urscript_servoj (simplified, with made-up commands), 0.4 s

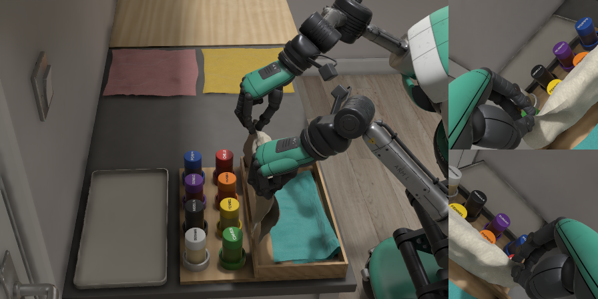R joints 144 9 -83 73 -101 84 -125, 644 79 173, 8 2 -100, 98 18 8, 0, tips 18 44 122, 24 58 125, 6 55 125, -10 43 56, -22 42 51. L joints 136 59 -72 92 87 -85 19, 640 273 174, 7 -1 -100, -97 25 -7, 0, tips 18 -46 121, 24 -58 126, 5 -49 122, -10 -43 56, -22 -42 51. Torso joints 35. Base. Camera 779 1009 863, -6 -78 -63, -100 7 1
right: servoj([2.5205, 0.1585, -1.4480, 1.2792, -1.7658, 1.4716, -2.1770])
right: rq_move(255)
right: set_thumb([0.018, 0.044, 0.122])
right: set_index([0.024, 0.058, 0.125])
right: set_middle([0.006, 0.055, 0.125])
right: set_ring([-0.010, 0.043, 0.056])
right: set_little([-0.022, 0.042, 0.051])
left: servoj([2.3663, 1.0347, -1.2497, 1.5970, 1.5247, -1.4879, 0.3290])
left: rq_move(255)
left: set_thumb([0.018, -0.046, 0.121])
left: set_index([0.024, -0.058, 0.126])
left: set_middle([0.005, -0.049, 0.122])
left: set_ring([-0.010, -0.043, 0.056])
left: set_little([-0.022, -0.042, 0.051])
set_torso([0.035])
set_base([0.000, 0.000, 0.0000])

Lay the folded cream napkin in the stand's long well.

right: servoj([2.5027, 0.1764, -1.4595, 1.3273, -1.7800, 1.4604, -2.1447])
right: set_thumb([0.018, 0.064, 0.112])
right: set_index([0.021, 0.044, 0.119])
right: set_middle([0.005, 0.043, 0.118])
right: set_ring([-0.011, 0.042, 0.056])
right: set_little([-0.021, 0.041, 0.052])
left: servoj([2.3376, 1.0667, -1.2500, 1.6434, 1.5192, -1.4637, 0.3422])
left: set_thumb([0.018, -0.065, 0.112])
left: set_index([0.021, -0.042, 0.119])
left: set_middle([0.005, -0.043, 0.119])
left: set_ring([-0.011, -0.042, 0.056])
left: set_little([-0.021, -0.041, 0.051])
set_base([0.000, 0.000, 0.0002])
